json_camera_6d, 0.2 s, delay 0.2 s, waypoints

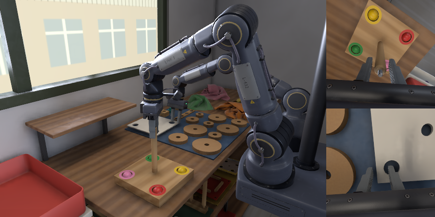R 72 66 1428, -10 98 20, -80 -20 56, 32. L -33 87 897, 1 94 33, -20 33 -92, 34. Base. Camera 591, 0 -94 -34
{"right": {"position": [0.072, 0.066, 1.428], "rotation": [-0.589, 0.104, -0.802, -0.802, -0.195, 0.564], "gripper": 0.032}, "left": {"position": [-0.033, 0.087, 0.897], "rotation": [0.979, 0.062, -0.193, -0.202, 0.327, -0.923], "gripper": 0.034}, "base": [0.000, 0.000, 0.000]}

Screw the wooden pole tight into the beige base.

{"right": {"position": [0.072, 0.066, 1.428], "rotation": [-0.590, 0.101, -0.801, -0.802, -0.194, 0.565], "gripper": 0.032}, "left": {"position": [-0.032, 0.087, 0.897], "rotation": [0.771, -0.220, 0.598, 0.637, 0.252, -0.729], "gripper": 0.034}, "base": [0.001, 0.001, 0.000]}
